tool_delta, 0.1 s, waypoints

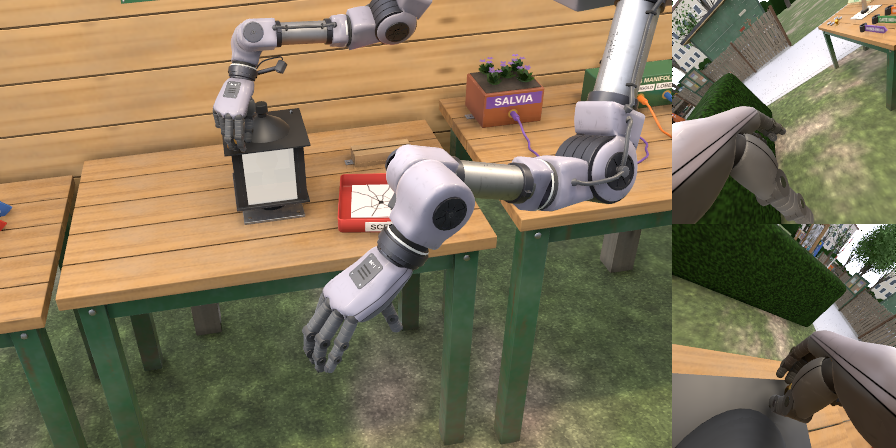R -243 794 1490, 0 100 0, -34 0 -94, 25, tips 16 27 124, 22 67 125, 5 67 125, -11 40 66, -27 38 59. L -5 681 724, 0 100 0, 93 0 36, 96, tips 15 12 123, 26 -105 124, 5 -106 125, -16 -106 122, -40 -102 103. Base. Camera 1026, -3 57 82, 100 4 0

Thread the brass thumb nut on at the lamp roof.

R482495500500500500499t500500500i500500500m500500500r500500500l500500499 L499499500500500500500 B500500500
